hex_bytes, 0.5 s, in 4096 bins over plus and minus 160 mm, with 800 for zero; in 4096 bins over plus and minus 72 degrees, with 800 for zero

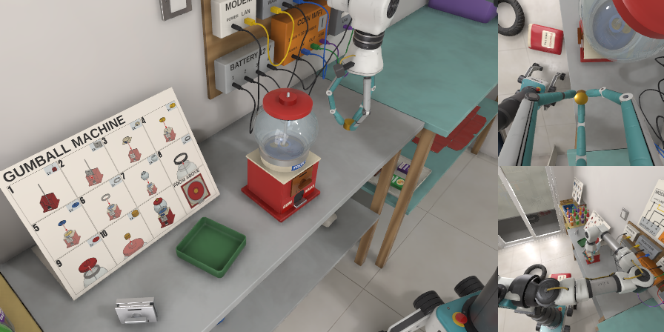R 244 600 810, 0 100 1, -19 -1 98, 23, tips 0 -18 198, 16 9 199, -15 10 199. Base. Camera 802, 0 68 74, 100 0 0

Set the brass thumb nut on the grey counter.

781810D787FB802A1AF45800800800800800800800800800800800800
